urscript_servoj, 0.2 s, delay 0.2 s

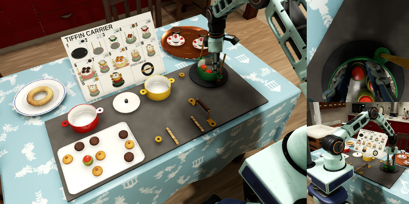R joints 6 60 -10 75 0 51 -57, 586 -152 66, -12 -12 -99, -72 70 0, 36. Torso joints 391. Base. Camera -50 495 829, 58 -28 -76, -46 -89 -2
servoj([0.0966, 1.0407, -0.1679, 1.3148, 0.0027, 0.8853, -0.9902])
rq_move(189)
set_torso([0.391])
set_base([0.000, 0.000, 0.0000])

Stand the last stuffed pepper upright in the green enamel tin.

servoj([0.0972, 1.0409, -0.1677, 1.3133, 0.0023, 0.8873, -0.9905])
rq_move(161)
